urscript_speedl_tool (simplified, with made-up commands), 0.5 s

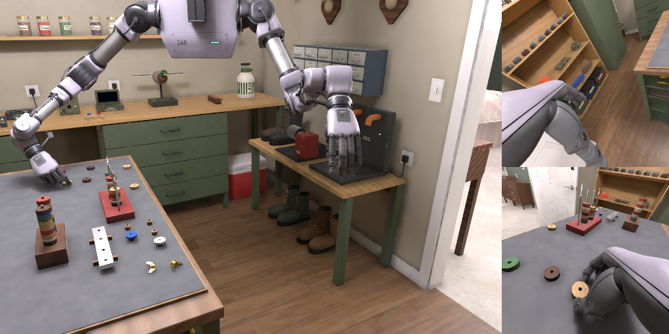R -711 557 1291, 31 91 29, 62 5 -79, 16, tips 15 24 124, 22 66 125, 5 44 74, -11 40 66, -27 38 59. L 212 330 895, 0 100 0, 5 0 100, 96, tips 15 12 123, 26 -105 124, 5 -106 125, -16 -106 122, -40 -102 103. Base. Camera 584, 0 36 93, 100 0 0

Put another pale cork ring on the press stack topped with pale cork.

right: speedl(in_tool([0.024, 0.004, -0.052, 0.00, 0.00, 0.00]), a=5)
right: rq_move(255)
right: set_thumb([0.001, 0.020, -0.004])
right: set_index([-0.001, -0.016, -0.003])
right: set_middle([0.000, 0.000, -0.011])
right: set_ring([0.000, 0.000, -0.009])
right: set_little([0.000, 0.000, -0.009])
left: speedl(in_tool([0.000, 0.000, 0.000, 0.00, 0.00, 0.00]), a=5)
left: rq_move(0)
left: set_thumb([0.000, 0.000, 0.000])
left: set_index([0.000, 0.000, 0.000])
left: set_middle([0.000, 0.000, 0.000])
left: set_ring([0.000, 0.000, 0.000])
left: set_little([0.000, 0.000, 0.000])
set_base([0.000, 0.000, 0.000])
